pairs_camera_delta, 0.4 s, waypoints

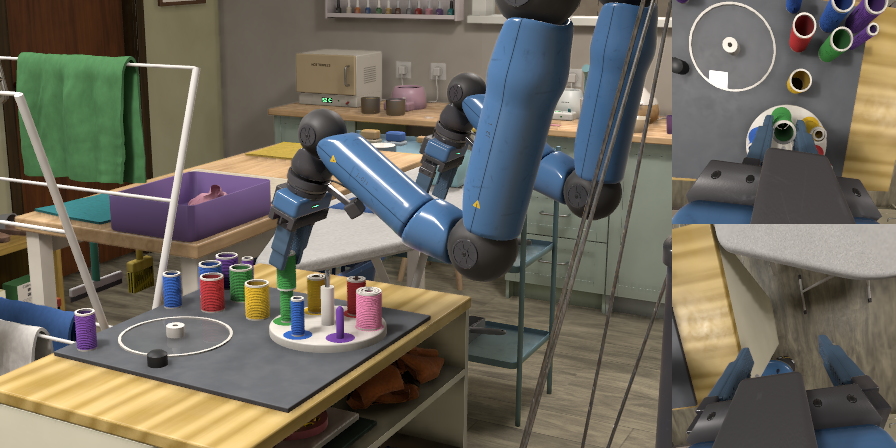R 183 -53 2086, -29 87 40, 51 -22 83, 94. L -81 54 1724, -27 87 42, 57 -21 80, 31. Base. Camera 604, -1 -97 -24

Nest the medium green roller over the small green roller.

L: position x=+1 y=+38 z=+10 rotation rx=+0.1 ry=+0.0 rz=+0.1 grip=-3 | base forward=+0 left=+0 turn_left=+0.0
